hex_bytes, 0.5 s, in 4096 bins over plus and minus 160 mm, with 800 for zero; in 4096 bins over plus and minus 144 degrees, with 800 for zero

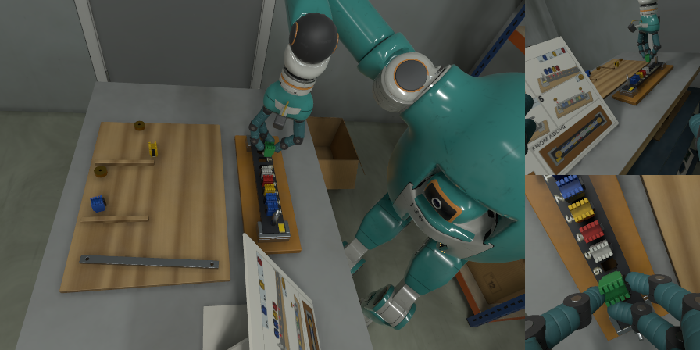R 92 482 470, -11 99 -2, -96 -10 25, 8, tips 0 -14 145, 12 19 147, -12 3 142. L 380 369 55, -77 20 61, 64 28 72, 126, tips 0 75 145, 12 -74 147, -12 -74 147. Base. Camera 1439, 12 78 62, 99 -15 0

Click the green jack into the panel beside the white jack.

800800800800800800FFF800800800800800800800800800800800800800800800000800800800800800800800800800808802801
